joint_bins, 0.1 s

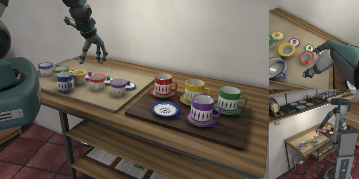R joints -44 24 124 4 26, 381 356 160, -27 11 -96, 90 39 -20, 84, tips 15 -3 125, 21 95 127, 4 98 125. Torso joints 734. Base. Camera 162 -597 484, 37 82 -44, 91 -41 0

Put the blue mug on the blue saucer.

124 128 130 125 117 229 128 128 128 128 128 128 128 128 128 128 128 128 128
